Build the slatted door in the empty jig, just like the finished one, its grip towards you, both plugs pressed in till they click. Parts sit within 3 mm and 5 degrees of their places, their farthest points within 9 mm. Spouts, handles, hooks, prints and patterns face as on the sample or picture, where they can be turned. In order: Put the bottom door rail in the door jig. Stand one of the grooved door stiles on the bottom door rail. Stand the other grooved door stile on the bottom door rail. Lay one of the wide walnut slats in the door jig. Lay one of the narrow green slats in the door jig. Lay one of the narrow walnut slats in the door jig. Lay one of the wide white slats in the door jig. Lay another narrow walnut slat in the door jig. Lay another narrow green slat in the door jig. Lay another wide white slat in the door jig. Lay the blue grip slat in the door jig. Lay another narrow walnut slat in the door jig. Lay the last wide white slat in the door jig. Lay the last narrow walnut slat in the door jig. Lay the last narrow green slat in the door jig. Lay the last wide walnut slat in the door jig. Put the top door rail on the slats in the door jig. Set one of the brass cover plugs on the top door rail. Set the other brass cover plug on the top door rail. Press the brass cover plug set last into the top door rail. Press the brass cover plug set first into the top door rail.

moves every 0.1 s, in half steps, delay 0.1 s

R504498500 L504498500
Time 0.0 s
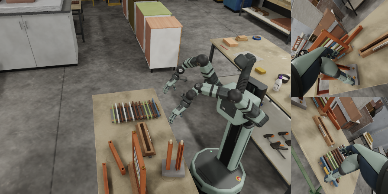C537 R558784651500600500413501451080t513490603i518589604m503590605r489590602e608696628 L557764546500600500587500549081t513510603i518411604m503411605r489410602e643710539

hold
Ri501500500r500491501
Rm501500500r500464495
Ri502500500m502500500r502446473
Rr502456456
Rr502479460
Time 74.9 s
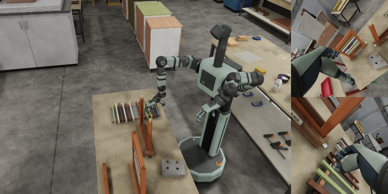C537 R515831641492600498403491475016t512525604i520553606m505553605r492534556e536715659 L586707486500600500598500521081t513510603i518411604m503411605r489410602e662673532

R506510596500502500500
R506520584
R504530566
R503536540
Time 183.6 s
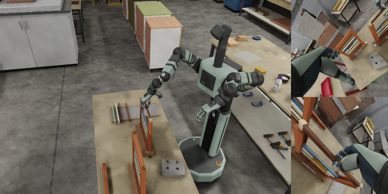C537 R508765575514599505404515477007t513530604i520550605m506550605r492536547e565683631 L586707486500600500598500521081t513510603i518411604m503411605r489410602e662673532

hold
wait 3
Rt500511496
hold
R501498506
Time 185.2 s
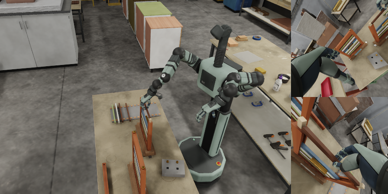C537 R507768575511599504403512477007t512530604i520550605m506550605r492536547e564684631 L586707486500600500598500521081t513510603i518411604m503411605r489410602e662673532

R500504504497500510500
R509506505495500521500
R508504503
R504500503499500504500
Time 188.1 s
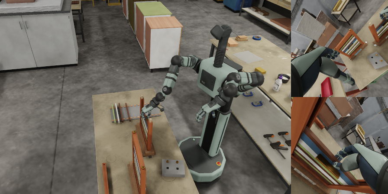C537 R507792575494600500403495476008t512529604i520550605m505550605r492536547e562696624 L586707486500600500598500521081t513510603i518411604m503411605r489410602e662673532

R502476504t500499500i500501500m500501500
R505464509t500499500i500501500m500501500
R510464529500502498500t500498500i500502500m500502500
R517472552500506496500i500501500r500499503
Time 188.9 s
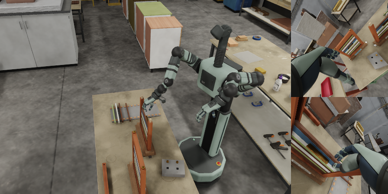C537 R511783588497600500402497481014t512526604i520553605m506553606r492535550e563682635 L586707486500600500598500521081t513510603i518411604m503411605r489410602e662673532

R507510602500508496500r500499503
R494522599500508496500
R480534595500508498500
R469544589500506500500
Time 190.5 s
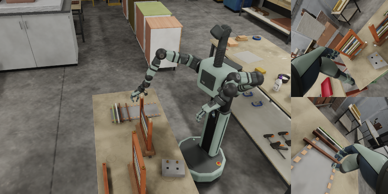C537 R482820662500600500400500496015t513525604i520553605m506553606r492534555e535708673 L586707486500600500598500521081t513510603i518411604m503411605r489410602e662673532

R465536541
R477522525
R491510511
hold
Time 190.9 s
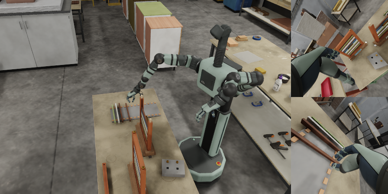C537 R473829670501600499400501496015t513525604i520553605m506553606r492534555e534720676 L585707487500600500598500521081t513510603i518411604m503411605r489410602e662673532

hold
hold
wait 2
R500498500
R502498498
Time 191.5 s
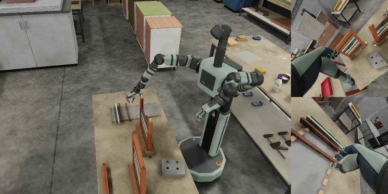C537 R473829671500600499400500496015t513525604i520553605m506553606r492534555e534720677 L586707486500600500598500521081t513510603i518411604m503411605r489410602e662673532

hold
R502498500
hold
hold
B502496503
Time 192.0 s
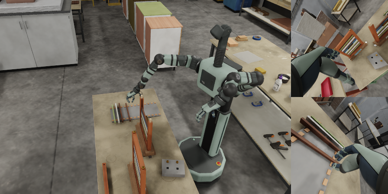C537 R473829670500600499400500496015t513525604i520553605m506553606r492534555e534720676 L586707486500600500598500521081t513510603i518411604m503411605r489410602e662673532

B508486513
B517473526
B524462536
B527457541
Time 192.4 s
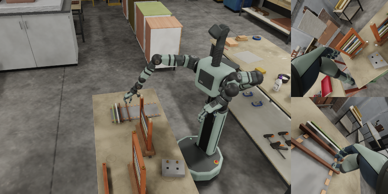C537 R464828664500600500400500491015t513525604i520553605m506553606r492534555e526721675 L588707487499600500596501526081t513510603i518411604m503411605r489410602e660673536

B527458540
B523464535
B516474525
B507488512
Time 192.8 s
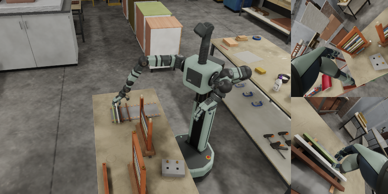C537 R441831652501600499402501479015t513525604i520553605m506553606r492534555e503720668 L582707490501600500593500537081t513510603i518411604m503411605r489410602e653673546

hold
hold
hold
hold
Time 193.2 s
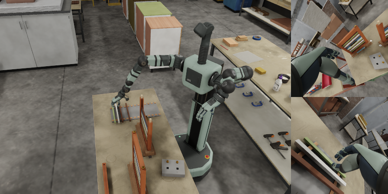C537 R442829650500600499402500478015t513525604i520553605m506553606r492534555e499720667 L586706489499600500592501538081t513510603i518411604m503411605r489410602e652673548

hold
hold
hold
hold
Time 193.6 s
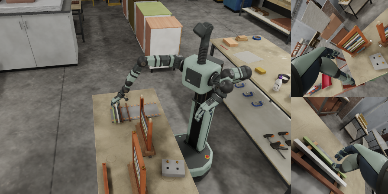C537 R440830650501600499402500478015t513525604i520553605m506553606r492534555e499720667 L584707490500600500592500538081t513510603i518411604m503411605r489410602e651673548

hold
R512514499500498502500
R518534498502498504500
R514542500
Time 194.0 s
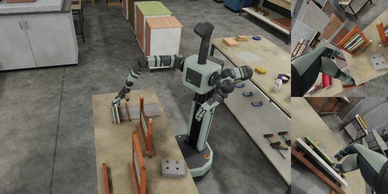C537 R442832650499600500403499477015t513525604i520553605m506553606r492534555e499721667 L585707490500600500592500538081t513510603i518411604m503411605r489410602e652673548

R506538501
R502522502
hold
hold
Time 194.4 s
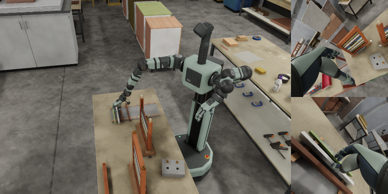C537 R443839650499600500403499477015t513525604i520553605m506553606r492534555e499728665 L585707490500600500592500538081t513510603i518411604m503411605r489410602e652673548

hold
R502498502
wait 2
R502506502
R502514504
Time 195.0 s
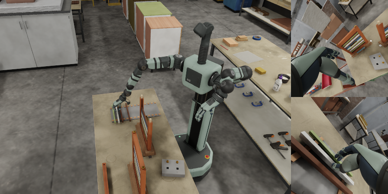C537 R443838650499600500403499477015t513525604i520553605m506553606r492534555e499728665 L585707490500600500592500538081t513510603i518411604m503411605r489410602e652673548

R500518502500498500500
R500520502
R502520502
R502516502
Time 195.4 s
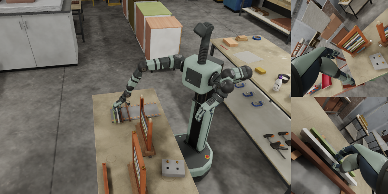C537 R443842650499600500403499476015t513525604i520553605m506553606r492534555e500732665 L585707490500600500592500538081t513510603i518411604m503411605r489410602e652673548

R502510502
hold
hold
Rt500501500i500499500m500497499
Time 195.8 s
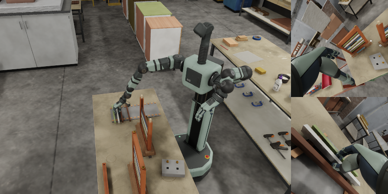C537 R443845650499600500403499476015t513525604i520553605m506553606r492534555e500735665 L585707490500600500592500538081t513510603i518411604m503411605r489410602e652673548

Rt500504500i500495500m500494499
Rm500494500
Rt500504500i500495500m500495500
Rt500501500i500499500m499499500
Rt500506498i499498499m499498498
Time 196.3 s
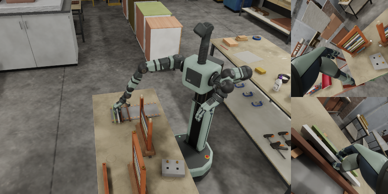C537 R443845650499600500403499476009t513527605i520549606m506549606r492534555e500735665 L585707490500600500592500538081t513510603i518411604m503411605r489410602e652673548

Rt501511496i499496498m499496497r500500498
Rt501513496i499494498m500494497
Rt501511496i499494498r500500498
Ri499493498r500500498
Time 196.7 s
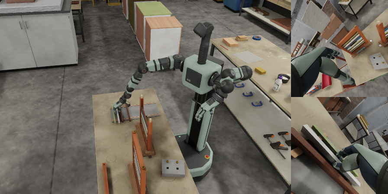C537 R443845650499600500403499476008t513529604i520549605m505549605r492534554e500735665 L585707490500600500592500538081t513510603i518411604m503411605r489410602e652673548

Rm499493497r500500498
Rr500500498
hold
R502494500t501512497r500500498
R502476500
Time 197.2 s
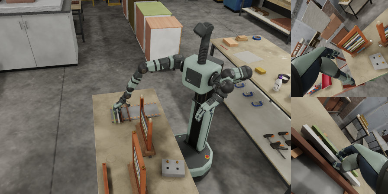C537 R443845650499600500403499476007t513529604i520549605m505549605r492534551e500735665 L585707490500600500592500538081t513510603i518411604m503411605r489410602e652673548

R504454500
R506434497500502500500t501512496m500494498r500501498
R509424491
R515426476500508496500
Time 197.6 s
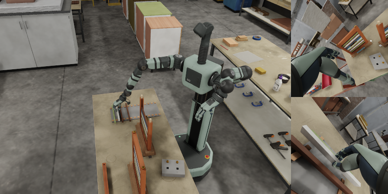C537 R444837650499600500403499477007t513528605i520549605m505549605r492534549e499726665 L585707490500600500592500538081t513510603i518411604m503411605r489410602e652673548

R525432461501512494500
R534432445501516492500r500501499
R540430435501520490500
R542426432503518490500
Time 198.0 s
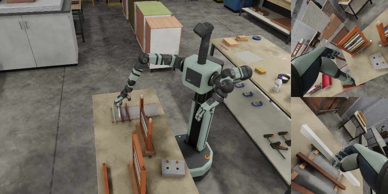C537 R449821642503600501401503485007t513529604i520549605m505549605r492535548e502710662 L585707490500600500592500538081t513510603i518411604m503411605r489410602e652673548

R542426434503516490500
R542426434501510492500
R542426434501504494500
R540424435501500494500
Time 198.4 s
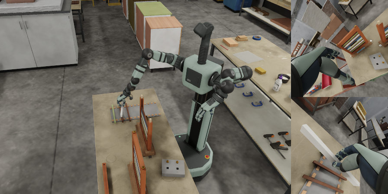C537 R458805627510600502401510497007t513529604i520549605m505549605r492536547e509696654 L585707490500600500592500538081t513510603i518411604m503411605r489410602e652673548

R540424435501494494500
R538422435500486496500
R540422435500482498500
R542426436500482500500
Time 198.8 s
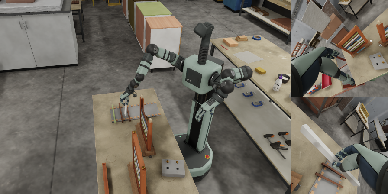C537 R466790615513599504401513495007t513529604i520549605m505549605r492536547e518685650 L585707490500600500592500538081t513510603i518411604m503411605r489410602e652673548

R547428438500484500500
R553432439500486498500
R559432438498488498500
R563438442498492500500
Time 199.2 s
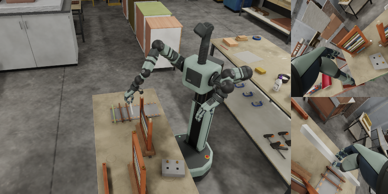C537 R478772599513599506403514481007t513529604i520549605m505549605r492536547e528676646 L585707490500600500592500538081t513510603i518411604m503411605r489410602e652673548

R570442443500496500500
R576446444
R576450448
R572458451
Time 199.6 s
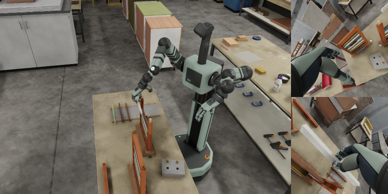C537 R493760585512599506404513477007t513529604i520549605m505549605r492536547e540670642 L585707489500600500592500538081t513510603i518411604m503411605r489410602e652673548

R565470458
R541496475
R519518490500500498500
R506520499
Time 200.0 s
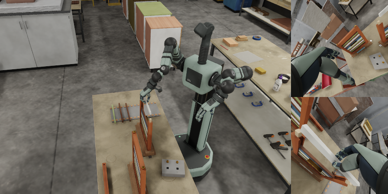C537 R506754577512599506403513477007t513529604i520549605m505549605r492536547e548668638 L585707489500600500592500538081t513510603i518411604m503411605r489410602e652673548

hold
R500500504
hold
hold
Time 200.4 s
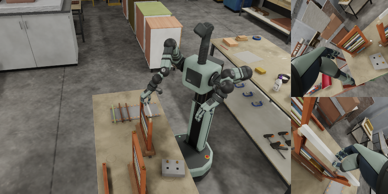C537 R507757576513599506404514477007t513529604i520549605m505549605r492536547e548669637 L585707489500600500592500538081t513510603i518411604m503411605r489410602e652673548

hold
hold
hold
hold
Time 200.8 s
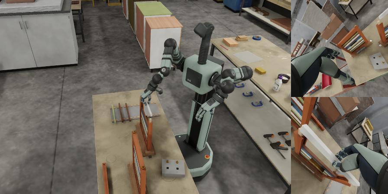C537 R507757576513599506404514477007t513529604i520549605m505549605r492536547e548669637 L585707489500600500592500538081t513510603i518411604m503411605r489410602e652673548

hold
R501498506
R499498506
hold
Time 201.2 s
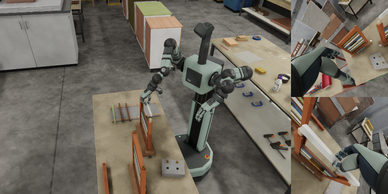C537 R507757576513599506404514477007t513529604i520549605m505549605r492536547e548669637 L585707489500600500592500538081t513510603i518411604m503411605r489410602e652673548

hold
hold
R499504504500500498500
R495510505502502498500
R495518505502502498500
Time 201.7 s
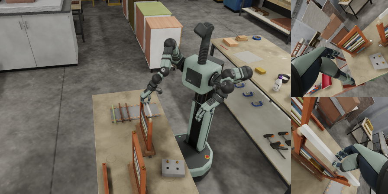C537 R507757576513599506404514477007t513529604i520549605m505549605r492536547e547670637 L585707489500600500592500538081t513510603i518411604m503411605r489410602e652673548

R498524502
R500526502
R500522504
R500512504i498494498m500493496
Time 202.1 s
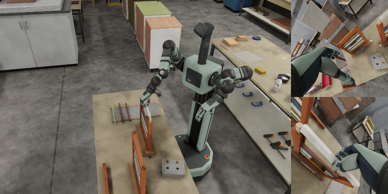C537 R506762576514599507404516478007t513529604i520549605m505549605r492536547e546672635 L585707489500600500592500538081t513510603i518411604m503411605r489410602e652673548

hold
hold
R500498504
hold
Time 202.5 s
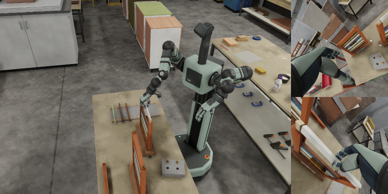C537 R506764576514599507404516478007t513528604i519549605m506548605r492536547e545673634 L585707489500600500592500538081t513510603i518411604m503411605r489410602e652673548

hold
hold
R500504504498498496500
R501510506495496495500
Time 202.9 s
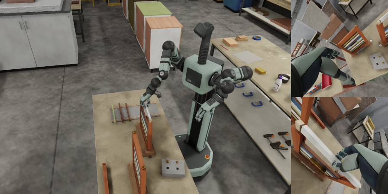C537 R506764576515599507404516478007t513528604i519549605m506548605r492536547e545673634 L585707489500600500592500538081t513510603i518411604m503411605r489410602e652673548

R499510506496498497500
R496508502
R494504501
R494502501500500502500
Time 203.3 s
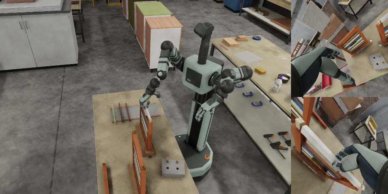C537 R506767576517598505404518476007t513528604i519549605m506548605r492536547e542673635 L585707490500600500592500538081t513510603i518411604m503411605r489410602e652673548

R500506502497500510500
R507508505494500519500
R507502505496500515500
R502498504499500506500
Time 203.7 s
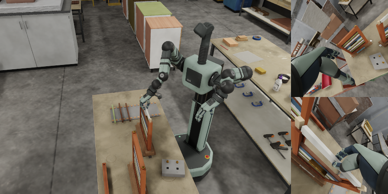C537 R505768576510599503403510476007t513528604i519549605m506548605r492536547e544673634 L585707489500600500592500538081t513510603i518411604m503411605r489410602e652673548

hold
hold
hold
hold
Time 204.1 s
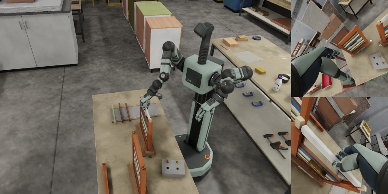C537 R505768576507600502403507476007t513528604i519549605m506548605r492536547e545673634 L585707489500600500592500538081t513510603i518411604m503411605r489410602e652673548

hold
R503514506499500504500
R501532506499500506500
R501544506499500506500
R500550504499500506500
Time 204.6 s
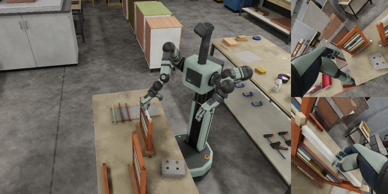C537 R505771576504600502403505476007t513528604i519549605m506548605r492536547e545675632 L585707490500600500592500538081t513510603i518411604m503411605r489410602e652673548

R500552504499500504500
R500548504498500502500
R500538504
R500526504
